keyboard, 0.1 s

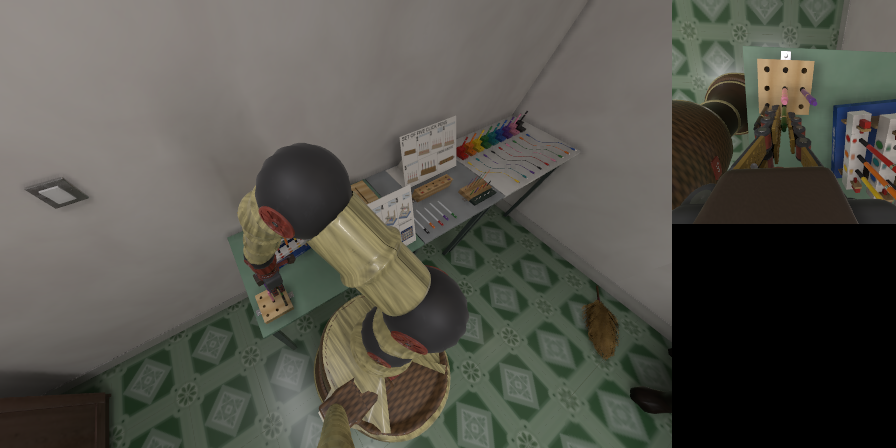R -219 834 283, -3 100 -1, -57 -1 82, 10. Camera 969, 0 82 57, 100 0 0

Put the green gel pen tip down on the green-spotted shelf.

> r13 w1 x1
